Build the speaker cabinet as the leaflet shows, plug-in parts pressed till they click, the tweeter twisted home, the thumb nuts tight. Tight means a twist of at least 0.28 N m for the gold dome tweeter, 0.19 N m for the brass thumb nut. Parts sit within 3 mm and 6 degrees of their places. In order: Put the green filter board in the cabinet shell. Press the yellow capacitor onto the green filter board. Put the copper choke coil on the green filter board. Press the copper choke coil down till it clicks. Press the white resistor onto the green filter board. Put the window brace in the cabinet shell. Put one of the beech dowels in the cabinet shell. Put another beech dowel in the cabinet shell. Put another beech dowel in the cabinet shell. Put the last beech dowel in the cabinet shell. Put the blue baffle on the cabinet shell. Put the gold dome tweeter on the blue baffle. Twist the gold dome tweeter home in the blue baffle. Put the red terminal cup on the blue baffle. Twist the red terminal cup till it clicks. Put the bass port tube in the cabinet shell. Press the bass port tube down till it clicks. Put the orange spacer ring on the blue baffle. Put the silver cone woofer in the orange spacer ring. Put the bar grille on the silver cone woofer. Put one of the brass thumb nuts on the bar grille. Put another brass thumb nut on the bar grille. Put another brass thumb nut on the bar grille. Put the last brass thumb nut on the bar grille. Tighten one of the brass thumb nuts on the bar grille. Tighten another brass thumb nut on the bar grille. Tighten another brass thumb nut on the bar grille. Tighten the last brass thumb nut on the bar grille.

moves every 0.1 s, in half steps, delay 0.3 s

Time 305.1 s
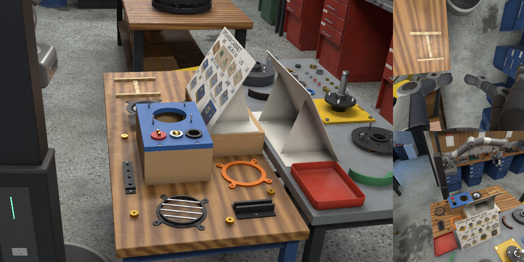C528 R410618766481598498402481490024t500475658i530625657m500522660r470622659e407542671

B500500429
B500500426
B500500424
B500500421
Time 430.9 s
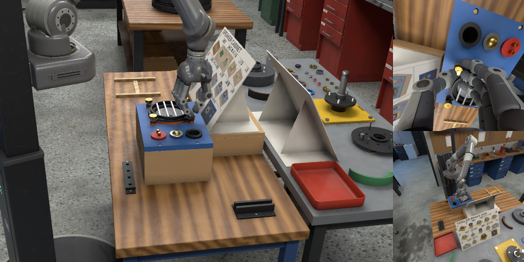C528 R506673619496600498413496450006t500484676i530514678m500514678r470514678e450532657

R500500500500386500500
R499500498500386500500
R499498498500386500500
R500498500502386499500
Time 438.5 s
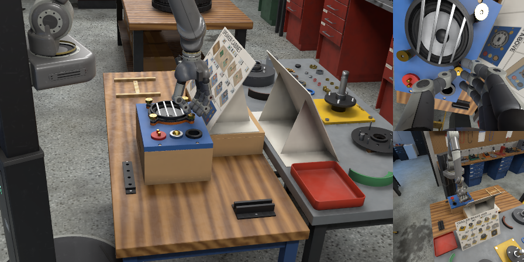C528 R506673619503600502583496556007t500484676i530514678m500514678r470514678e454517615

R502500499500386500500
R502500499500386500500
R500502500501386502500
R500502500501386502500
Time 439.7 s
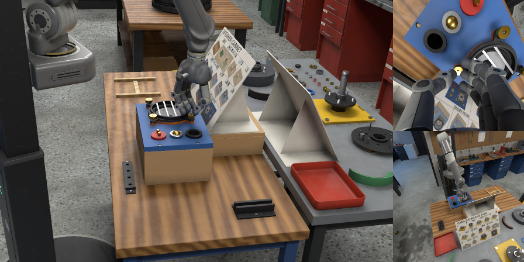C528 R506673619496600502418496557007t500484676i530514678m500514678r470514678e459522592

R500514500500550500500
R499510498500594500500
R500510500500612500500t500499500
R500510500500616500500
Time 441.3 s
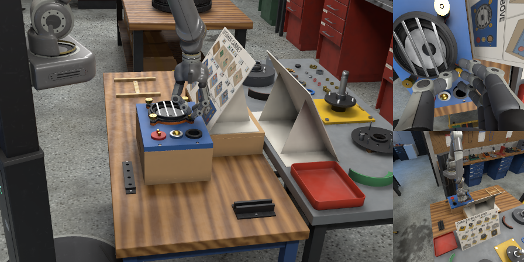C528 R506675619505600499598495483003t500488673i530508676m500515677r470508675e455519623

R501510502498618501500t500507498m500494499e499528567
R500510500498616501500t500506498i500501501r500501501e499532565
R500510500500616500500t500505498m500495499e500536563
R500510500500618500500t500503499i500502501r500502501
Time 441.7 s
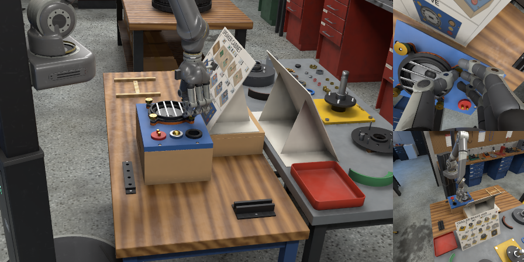C528 R506675619502600496548496413003t500488673i530507675m500515677r470508675e453522637

R500512500500618500500t500501500i500503501m500496500r500502501
R500512500500618500500t500499500m500497500r500503501
R500512500501618502500t500498501i500503501m500498500r500503501
R500512500501618502500t500498501r500503501
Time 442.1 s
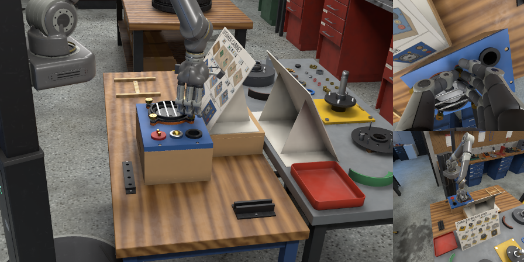C528 R506675619499600496473495404003t500489674i530508676m500515677r470509676e452528651

R500512500500618500500r500501500
R499512498500610500500t500501500i500499500m500498500
R499512498500568500500t500502499m500497499r500498499
R499510498498524501500
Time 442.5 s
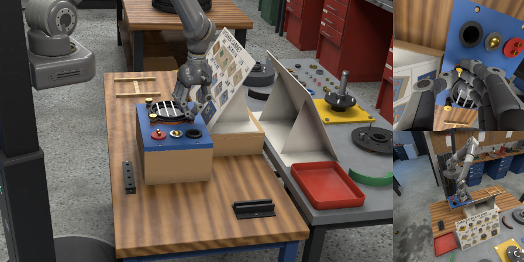C528 R506675619496600498408495461003t500488673i530511677m500515677r470512677e451537662

Rt500503499i500499499
R499510498t500504499i500498499m500495500r500498500
R499508498t500506498i500497499m500494499r500498499
R499496498t500507498r500498499
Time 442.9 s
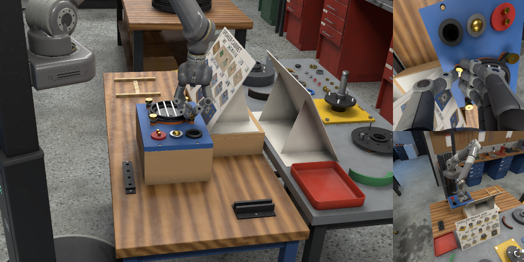C528 R506675619496600500401496512003t500488673i530511677m500515677r470511677e451543668

R499484498t500506498i500499500
R499474498t500503499i500501501m500496499r500501501
R498474501t500493503i500506502m500501501r500505502
R499486502
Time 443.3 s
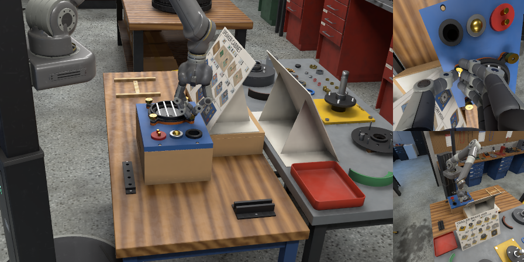C528 R506674619496600500401496512003t500489674i530508676m500515678r470509676e450543668

hold
hold
hold
Rt500498500i500502501m500501500r500502501
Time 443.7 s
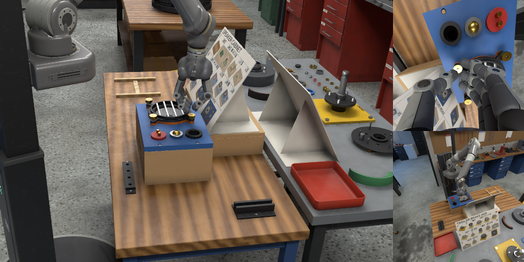C528 R506670619496600500401496512004t500486675i530513678m500513678r470513677e448540668

Rt500488505i500516505m500511504r500516505
Rt500468508i500550506m500536507r500550507
Rt500441505i500578497m500560504r500578497
Rt500433496i500586481m500564496r500586481
Ri500558479m500545493r500559479
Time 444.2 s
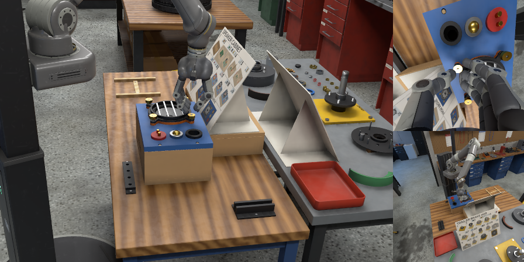C528 R506670619496600500401496512010t500482676i530517679m500516679r470517679e448540668

Ri500530484r500530484
Rt500487495i500515489r500515489
Rt500495498i500512490m500503499r500511491
Rt500502499m500497499
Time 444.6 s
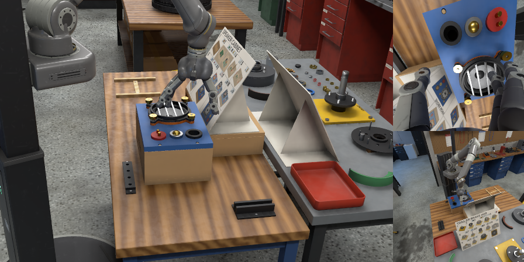C528 R506670619496600500401496512148t500415679i530610668m500586680r470611668e448540668

R500494500500498500500t500511500m500489500r500505496
R498488501501496502500
R492478500501490502500t500510499m500489499
R488470502500482500500t500508499m500490499
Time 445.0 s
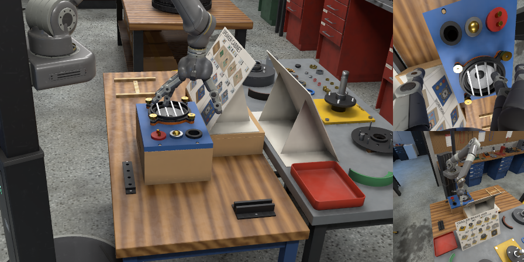C528 R506670619496600500401496512152t500410676i530623658m500587679r470623658e448540668

R483470505500470500500t500507499m500490499
R479478506501458502500t500506500m500488500
R479492506501446502500t500507500m500488500
R481506506501440502500t500507500m500487500
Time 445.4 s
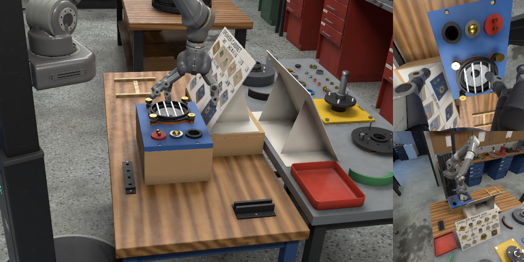C528 R504664620495600500400495501126t500423676i530625657m500572678r470625657e445536666

R485516505499436502500t500508500m500488500
R490520503499436502500t500508500m500488500
R498522501499436502500t500509500m500488500
R506522498498438501500t500509500m500488500
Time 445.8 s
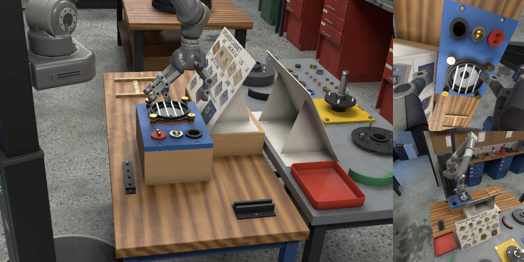C528 R499664621495600498409494459105t500430676i530625657m500558678r470625657e441529662

R513520496500440500500t500510500m500488500
R517520495500444500500t500510500m500488500
R519518494498452501500t500510500m500488500
R519514494498458501500t500509500m500488500
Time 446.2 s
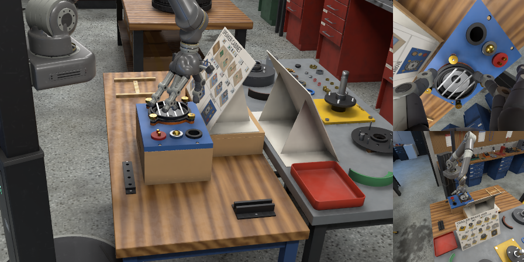C528 R500669621495600494440492421082t500439676i530625657m500544678r470625657e443527657

R517510495500466500500t500511500m500495500
R513508494499476498500t500512500m500495500
R510506497499484498500t500512500m500497500
R506504498500490500500t500512500
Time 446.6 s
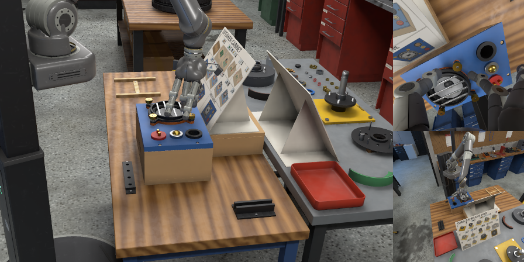C528 R504672619497600492472491404057t500450676i530625657m500530678r470625657e448528653

R502510499t500513500m500498500
R500518500t500504499i500499501m500493499
R500520500t500516495i500497503m500474491r500497503
R500516500t500504499i500500501m500496499r500499500
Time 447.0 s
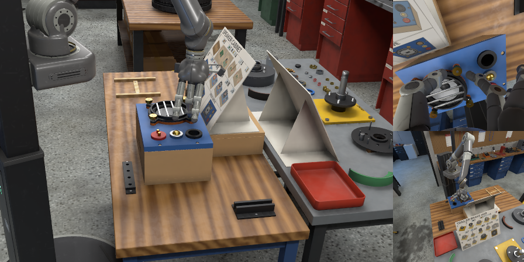C528 R506673619498600491483491402043t500461676i530625657m500527678r470625657e450528651

R500510500t500516495i500496504m500483493r500497502
Rt500499502i500501499m500511503r500502498
R499502502t500498502i500501499m500512503
Rt500496503m500513504
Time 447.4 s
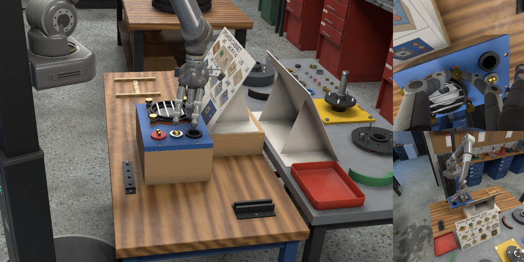C528 R506677618498600491483491402021t500473674i530624658m500517675r470622659e453530652

Rm500506502
Rt500499500m500499500
Rt500506499m500493499
Rt500507499m500493499
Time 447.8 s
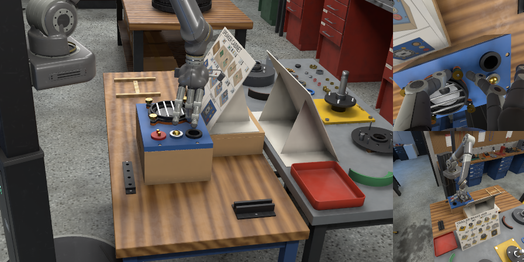C528 R506678619498600491483491402034t500471676i530624658m500529679r470625657e453530652

Rm500494500
Rt500501500m500494500
Rt500499500m500495500
Rm500494500
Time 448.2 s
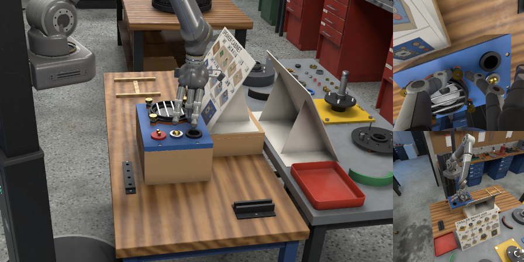C528 R506678619498600491483491402027t500474676i530624657m500524678r470625657e453530652

Rt500508497i500499501m500490496r500499501
Rt500523491i500494505m500470485r500494505
Rt500535483i500493506m500455471r500493506
Rt500537481i500492506m500451467r500493506
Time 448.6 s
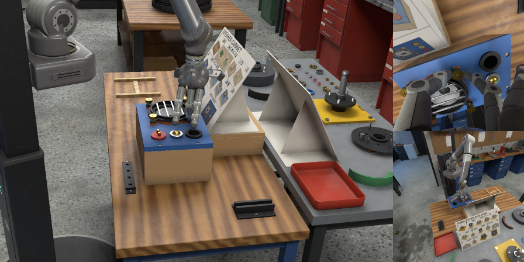C528 R506678619498600491483491402022t500474676i530624657m500519679r470625657e453530652

R500498500500512500500i500492506m500450467r500492506
R500498500500532500500i500492506r500492506
R500498500500546500500i500492505r500492506
R499498498500550500500i500492505r500492505
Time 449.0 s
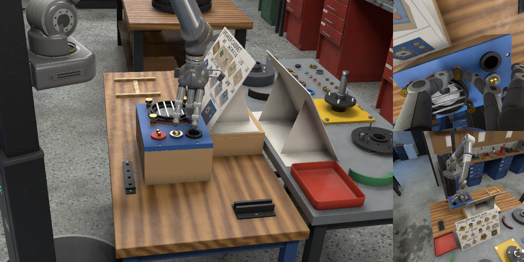C528 R506678619498600492482491402017t500477675i530616664m500518678r470618663e453530652

R499498498500538500500i500492505r500492505
R500498500500518500500i500492505r500492505
Ri500492505r500492504
hold
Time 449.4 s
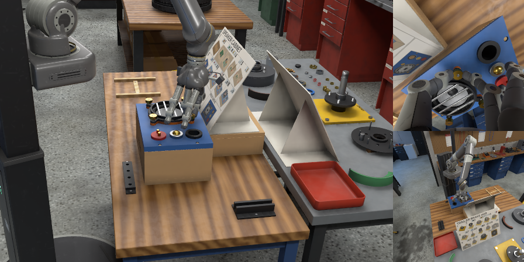C528 R506678619495600493452491413017t500477675i530607670m500518678r470608670e453533656

hold
Ri500499500r500496502
hold
hold
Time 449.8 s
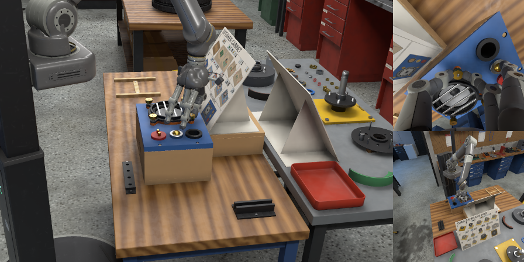C528 R506678619495600493448491415017t500477675i530599675m500518678r470599674e453534657

R499496498i500498501r500498501
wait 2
R499496498500518500500
R500496500500534500500
R502498499500538500500
R503496497499534498500
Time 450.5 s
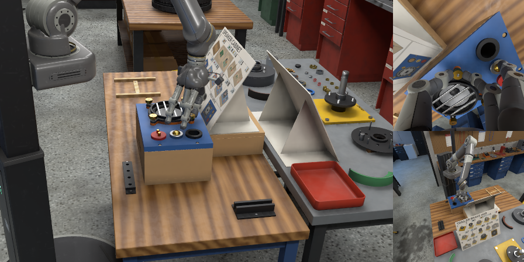C528 R506678619495600493447491416017t500477675i530596676m500518678r470595676e453534656

R501496498500522500500
R501498498
hold
hold
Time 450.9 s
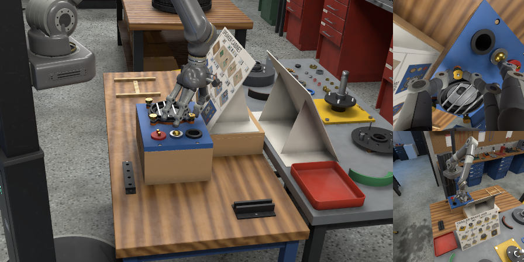C528 R506678619494600494428492431017t500478675i530596676m500518678r470595676e453536659

R499498498498516501500
R499498498498532501500
R499498498500536500500
R499498498500536500500
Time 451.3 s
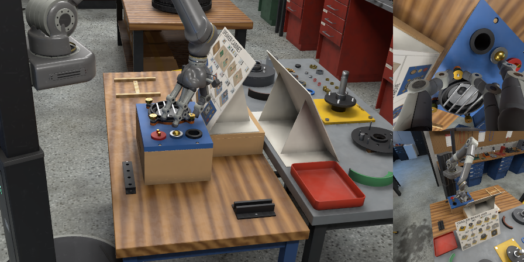C528 R506678619493600495426491434017t500478675i530596676m500518678r470595676e453537660

R499498498500522500500
R498498501500508500500
hold
hold
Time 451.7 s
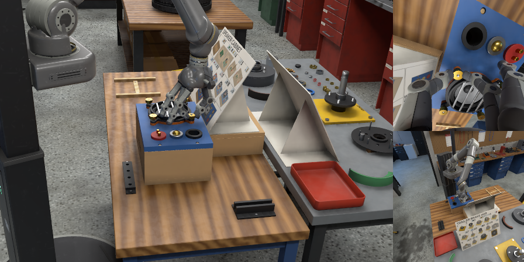C528 R506678619492600496412491454017t500478675i530596676m500518678r470595676e454540662

Rt500518493m500472487
R498496499t500501500m500499500
Rt500499500m500501500
R499498498500496500500t500498500m500502500
R499498498500466500500t500497499m500503499
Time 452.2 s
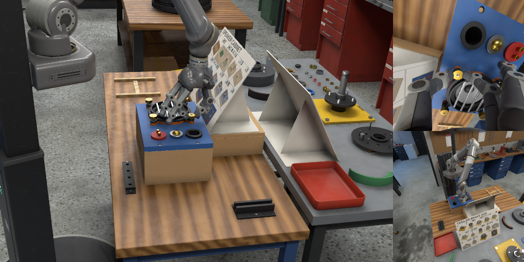C528 R506678619492600496411491455017t500478675i530596676m500518678r470595676e454540663

R500500500500434500500m500503499
R500500500500422500500t500498499
R500500500500420500500
R500500500500420500500i500510495m500503500r500510495
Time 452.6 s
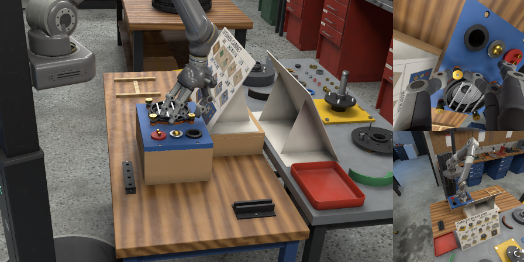C528 R506677619493600495421491440024t500474675i530596676m500521678r470595676e453538662

R501500502499426498500t500500501i500517490m500503501r500517491
R500500500499454498500i500517490r500517490
R498500501500484500500t500500501i500515490r500515490
Ri500513490r500511491
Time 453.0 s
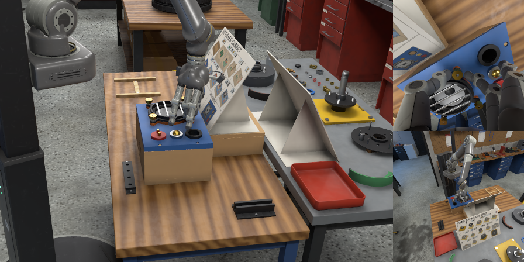C528 R506678619497600491470491405028t500472674i530601674m500524677r470600674e453533655

Ri500509492r500511491
hold
Ri500505496r500505496
Ri500505496
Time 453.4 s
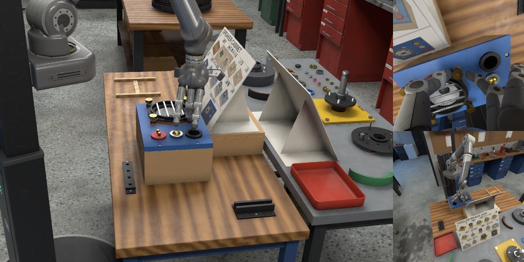C528 R506678619499600491484491402030t500472675i530619662m500526678r470618663e453530652

Ri500508493r500501499
R500502500i500504496
hold
R500500500
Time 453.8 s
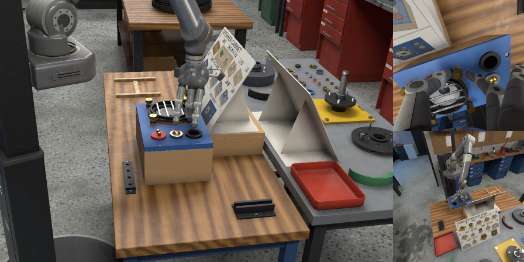C528 R506678619499600491484491402030t500472675i530622660m500526678r470624657e453530652

hold
Rt500504501m500495500
hold
Rt500505500m500494500
Rt500501500m500494500
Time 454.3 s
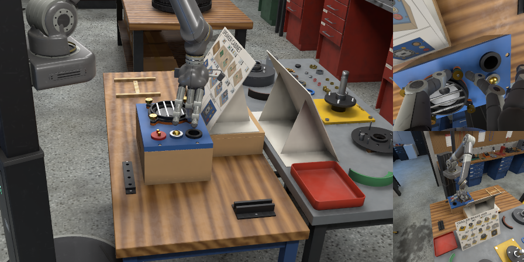C528 R506678619499600491484491402030t500472675i530624657m500526678r470624657e453530652

Rm500494500
Rt500508497i500499501m500489496r500499501
Rt500523491i500494505m500470485r500494505
Rt500535482i500493506m500454470r500493506
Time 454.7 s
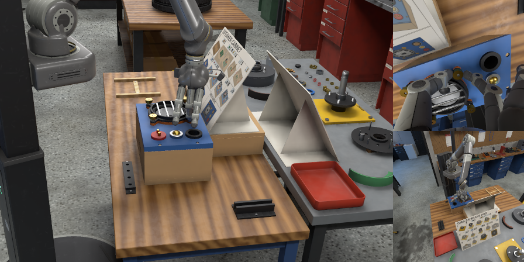C528 R506678619499600491484491402022t500475676i530625657m500520679r470624657e453530652

R500500500500512500500t500537480i500492506m500450466r500492506
R500498500500532500500t500537481i500492506r500492506
R500498500500546500500i500492506r500492506
R499498498500552500500i500492505m500449466r500492505
R501498498500540500500t500535482i500492505r500492505
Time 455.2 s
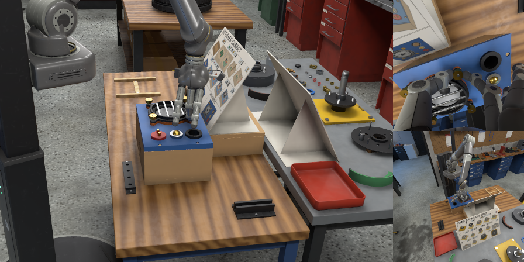C528 R506678619498600491483491402017t500477675i530619661m500518678r470619662e453531653

R503498497500518500500i500492505r500492505
R501498498i500492505r500492505
Ri500492505r500492505
Ri500491504r500493504
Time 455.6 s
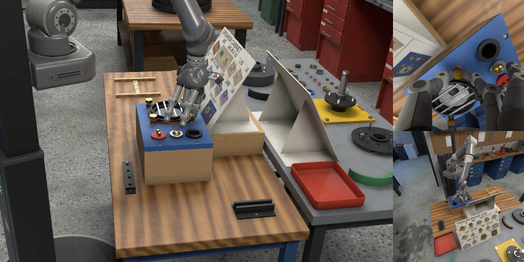C528 R505678619495600492450491414017t500478675i530608669m500518678r470608669e453534657

R499498498500508500500
R499498498500522500500
R499498498500530500500
R499498498500532500500
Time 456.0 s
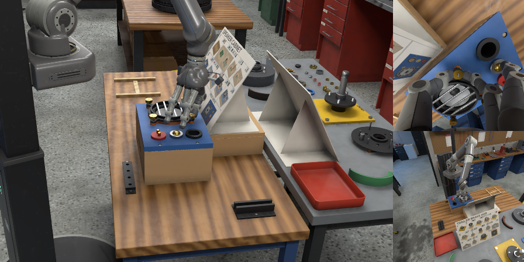C528 R505678619495600493448491415017t500478675i530599674m500518678r470599675e453534657

R499498498500526500500
hold
hold
R499498498500514500500
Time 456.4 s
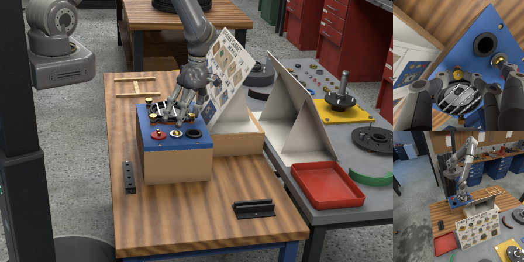C528 R506678619494600494434491426017t500478675i530595676m500518678r470597676e453536659

R499498498500522500500
R499498498500516500500
hold
hold
